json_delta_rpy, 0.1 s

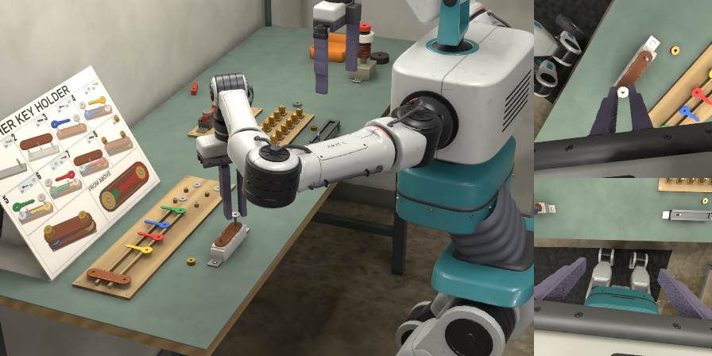R 304 27 266, 0 0 -100, 0 -100 0, 128. L 386 313 67, 0 0 -100, 63 77 0, 19. Base. Camera -460 1591 963, 45 -75 -47, -86 -50 -3

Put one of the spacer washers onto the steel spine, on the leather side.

{"left": {"position": {"x": 0.0, "y": 0.0, "z": -1.1}, "grip": 0.11}}
